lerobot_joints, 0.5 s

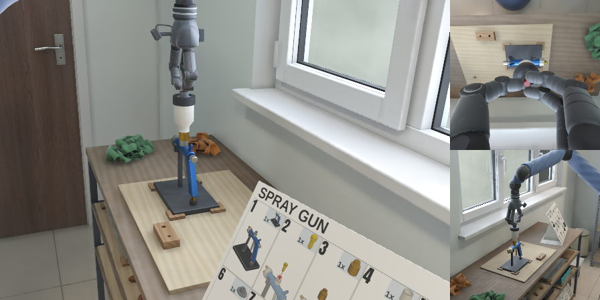R joints 130 18 -120 99 -68 35 95, 759 -32 324, 0 0 -100, 29 96 0, 0, tips 0 -14 158, 15 10 160, -15 9 160. Torso joints 602. Camera 152 -1059 603, 55 76 -35, 82 -58 3
{"j1.pos": 130.4, "j2.pos": 18.1, "j3.pos": -120.1, "j4.pos": 99.1, "j5.pos": -68.1, "j6.pos": 34.9, "j7.pos": 94.6, "grip.pos": 0, "thumb_x.pos": 0.0, "thumb_y.pos": -13.5, "thumb_z.pos": 157.9, "index_x.pos": 15.2, "index_y.pos": 10.0, "index_z.pos": 159.6, "middle_x.pos": -15.2, "middle_y.pos": 8.9, "middle_z.pos": 159.8, "t1.pos": 602.2}

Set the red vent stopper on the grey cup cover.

{"j1.pos": 130.2, "j2.pos": 18.1, "j3.pos": -120.1, "j4.pos": 99.2, "j5.pos": -68.1, "j6.pos": 34.7, "j7.pos": 94.7, "grip.pos": 1, "thumb_x.pos": 0.0, "thumb_y.pos": -14.5, "thumb_z.pos": 157.9, "index_x.pos": 15.2, "index_y.pos": 11.0, "index_z.pos": 159.5, "middle_x.pos": -15.2, "middle_y.pos": 10.9, "middle_z.pos": 159.8, "t1.pos": 602.2}
